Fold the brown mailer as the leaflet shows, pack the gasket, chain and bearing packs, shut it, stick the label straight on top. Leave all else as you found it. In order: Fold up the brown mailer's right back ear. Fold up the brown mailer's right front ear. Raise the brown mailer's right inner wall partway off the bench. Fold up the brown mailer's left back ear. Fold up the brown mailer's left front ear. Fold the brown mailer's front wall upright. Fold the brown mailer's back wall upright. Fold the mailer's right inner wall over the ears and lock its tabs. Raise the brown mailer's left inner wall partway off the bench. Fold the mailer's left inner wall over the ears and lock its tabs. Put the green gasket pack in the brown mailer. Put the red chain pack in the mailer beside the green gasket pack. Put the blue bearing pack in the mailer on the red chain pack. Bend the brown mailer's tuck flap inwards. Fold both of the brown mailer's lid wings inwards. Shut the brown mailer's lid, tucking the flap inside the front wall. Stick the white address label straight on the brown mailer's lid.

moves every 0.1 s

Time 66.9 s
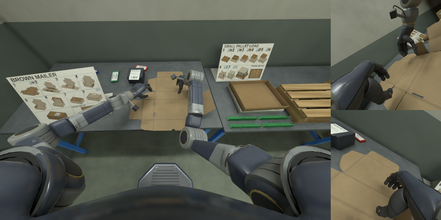C558 R524648388482598503499497600062t515508624i521585625m504585625r487586621l472588609e530615285 L471642373539581545451559436028t515473623i524430625m506429624r490460565l479461559e392593276 E500557

R501536500 L482511512507504498500t500504501i500499501m500500501r500500501l500500501
R501525499 L480517516505502498500t500498500i500501500m500501500
R502518499 L481522518504500497500t500504501i500499501m500500501
R501517498 L485521515503500497500
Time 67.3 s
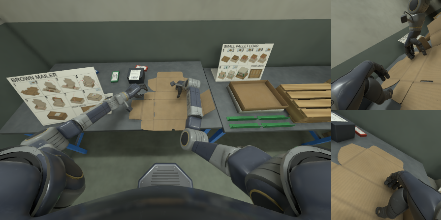C558 R524658390481598504499496600064t515506624i521585625m504585625r487586621l472588609e531616284 L462649381543575550450566443028t515474624i524431625m506430625r490460566l479461560e397600277 E500557

R501518497t500503500 L493513508i500499500
hold
Rt499505500
Rt499506501
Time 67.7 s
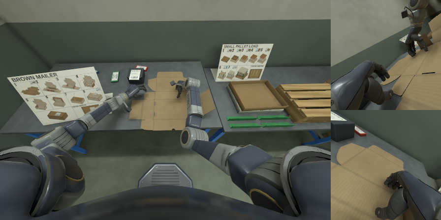C557 R524658390481598503499497600066t516505624i521585625m504585625r487586621l472588609e531615286 L461652383544574550451567444031t515476624i524430625m506430625r490460566l479461560e400602279 E500557

Rt499507501
Rt499507501m500501501 L501500501
Rt499508501 L502501502
Rm499501501
Rt499509501 L502500501
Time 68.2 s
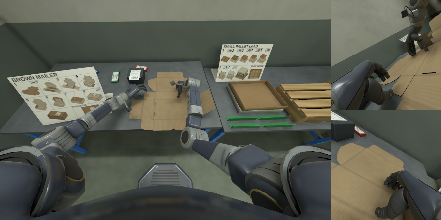C557 R524658391481598503499497600065t515505624i521585625m504585625r487586621l472588609e531615286 L461652384544574551451567444031t515476624i524430625m506430625r490460566l479461560e400602279 E500557

Rm499501501
Rt499506500i500499500m500500501
Rt500508500i500497500m500499500
Rt500512500i500494500m500497500 L500505501
Rt500514500 L497512501
Rt500512500i500498500m500498500 L499512500
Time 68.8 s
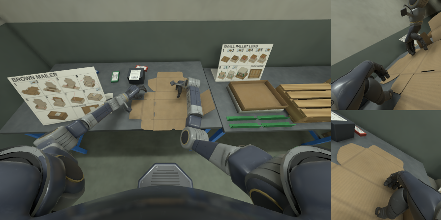C557 R524658391481598503499497600063t515505624i521580625m504585625r487586621l472588609e531615286 L460655384544574550451567444031t515476624i524430625m506430625r490460566l479461560e401603280 E500557

Rt500510500i500502500 L503505500
Rt500508500m500499500 L507502500
Rt500507500i500503500 L510501499t500502500
Rt500506500 L511501498t500503500
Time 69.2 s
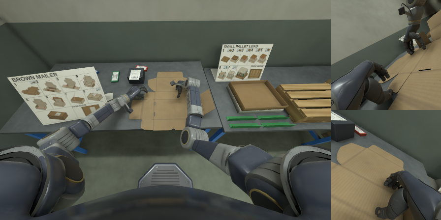C557 R524658391481598503499497600064t516505624i521582625m504585625r487586621l472588609e531615286 L462656384544574551451567444030t514475624i524430625m506430625r490460566l479461560e402605280 E500557

Rt499505501i500502500 L511501497
Rm500500501 L512497497498500502500t503502501
L512491498494500504500t506502501
Rt500505501 L513485499491501506500t509500501
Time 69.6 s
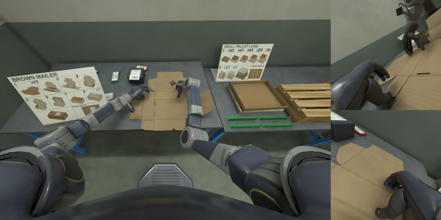C557 R525658391481598503500497600065t515504624i521584625m504585625r487586621l472588609e531615286 L465655383541577549450564442034t508479624i524430625m506430625r490460566l479461560e400602280 E500557

L515481499489501508500t511497501
Rt500508500i500499500m500500501 L519480501488501510500t513495500
Rt500510500 L523481503487501510500t514494500
Rt500511500i500498500 L526483504486500510500t516492500
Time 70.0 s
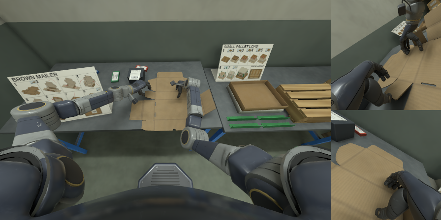C557 R525658390482598503499497600065t515504624i521584625m505584625r487586621l472588609e532615286 L469647383530588536441547434037t508482624i524430625m506430625r490460566l479461560e398576296 E500557

Rt500509500i500499500 L528487505486500510500t517491499
Rt500508501i500501500 L515491504493500504500t518489499
Rt500506501 L492497501503500495500t518488499
Rm499500500 L475510498510500489500t513491499
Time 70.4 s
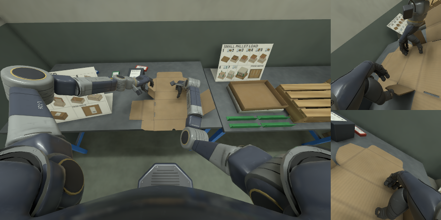C557 R524658391481598504499496600064t516504624i521583625m505585625r487586621l472588609e531615286 L472641385520595525437532429031t518476624i524430625m506430625r490460566l479461560e403560304 E500557

Rt499506500 L470521498512500487500t506496499
R500517495t499506500i500501500 L477529498512500489500t503499500
L486535498511500491500t499501500
Rt500505501 L495528498507500494500t497502501
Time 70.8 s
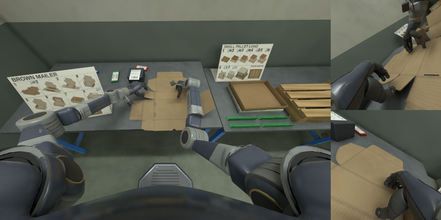C557 R525658390482598503499497600065t515504624i521584625m504585625r487586621l472588609e532615286 L462650385535585540444553436027t525472624i524430625m506430625r490460566l479461560e397591287 E500557

L500514499t498502500
Lt497502500
Lt496501500
Rt500508500i500499500 Lt495501500
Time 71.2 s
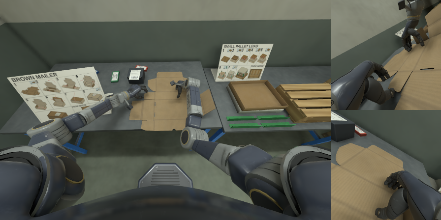C557 R524658390481598503499497600065t515504624i521585625m504585625r487586621l472588609e531615286 L461655384538582543446557439030t520475624i524430625m506430625r490460566l479461560e399596285 E500557

Rt500509500 L500498499503499498500t495501500
Ri500498500 L498495496507498494500t497501500
Rt500508501i500499500m500500501 L497499495507499493500
Rt500507501 L497506497505500496500
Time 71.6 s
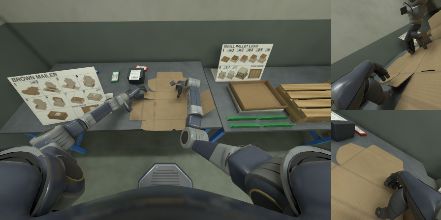C557 R524658390481598503499497600064t515505624i521583625m504585625r487586621l472588609e531615286 L460654383543576550451566442031t516476624i524430625m506430625r490460566l479461560e400602279 E500557

Rt500506501i500501500 L500508499
Rt500505500 L504504500
L507502499
Ri500501500 L510501498t500502501
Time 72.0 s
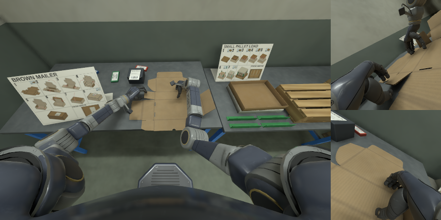C557 R524658390481598503499496600065t515504624i521584625m505585625r487586621l472588609e531615286 L461656383544574551452567444030t515475624i524430625m506430625r490460566l479461560e401605278 E500557

Rt500505501 L511501498
L511500498
L510497498498500502500t500503500
L509491498494500505500t500503500
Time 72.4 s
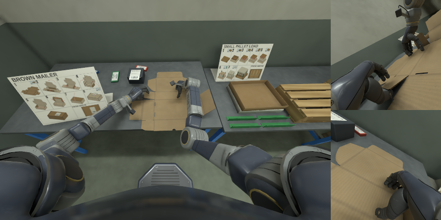C557 R524658391481598503499496600065t515504624i521584625m505584625r487586621l472588609e531615286 L465655382543575551452567443030t515475624i524430625m506430625r490460566l479461560e401605278 E500557

Rt500507500 L508484500491500507500
Rt500508500i500499500 L510481502489500509500t500499500
Rt500509500 L514481504488500510500
Rt500508500 L517482506487500511500
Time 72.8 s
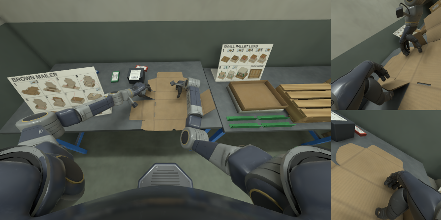C557 R524658390481598503499496600065t515504624i521584625m505585625r487586621l472588609e531615286 L469648381532587537444549434032t515477624i524430625m506430625r490460566l479461560e396585290 E500557

Rt500507501 L519484507487500511500
Rt500506501i500501500 L520485508488500511500
Rt500505501 L506488506494500505500
L484492503504500496500t501498500
